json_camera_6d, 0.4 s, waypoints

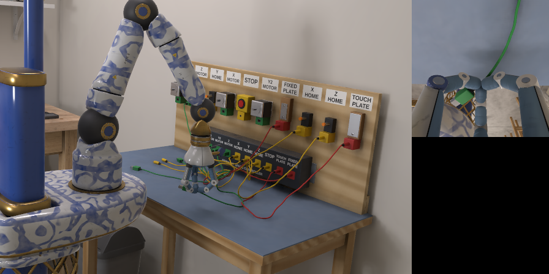R -28 167 1585, -7 97 22, 22 23 -95, 2, tips 0 -8 133, 9 5 130, -7 5 133. Base. Camera 582, 7 -97 -23
{"arm": {"position": [-0.028, 0.167, 1.585], "rotation": [0.973, 0.023, 0.231, 0.219, 0.232, -0.948], "gripper": 0.002, "thumb": [0.000, -0.008, 0.133], "index": [0.009, 0.005, 0.130], "middle": [-0.007, 0.005, 0.133]}, "base": [0.000, 0.000, 0.000]}

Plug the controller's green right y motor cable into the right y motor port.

{"arm": {"position": [-0.030, 0.152, 1.598], "rotation": [0.973, 0.023, 0.231, 0.219, 0.232, -0.948], "gripper": 0.000, "thumb": [0.000, -0.004, 0.131], "index": [0.009, 0.005, 0.130], "middle": [-0.002, 0.001, 0.129]}, "base": [0.000, 0.000, 0.000]}
